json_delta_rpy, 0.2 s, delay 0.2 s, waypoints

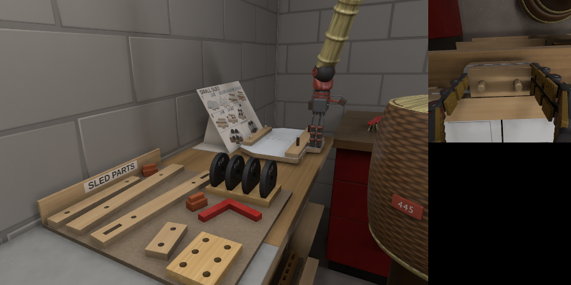R -76 -582 45, 0 0 -100, 75 66 0, 99. Base. Camera 707 321 390, -32 -90 -29, -94 34 -3

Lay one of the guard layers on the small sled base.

{"arm": {"position": {"x": 0.0, "y": 0.7, "z": -1.3}, "rotation": {"roll": -0.1, "pitch": 0.0, "yaw": 0.0}, "grip": 0.87}}
